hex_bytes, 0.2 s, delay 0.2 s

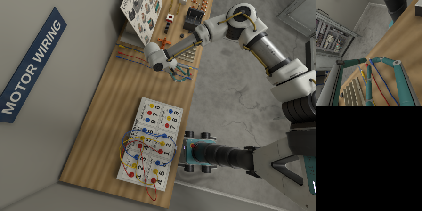R 266 780 392, 76 64 -5, -64 77 4, 20, tips 0 -16 200, 14 8 199, -14 8 199. Base. Camera 847, 11 96 24, 99 -12 0

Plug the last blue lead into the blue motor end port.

803818817800800800E31800800800800800800800800800800800800
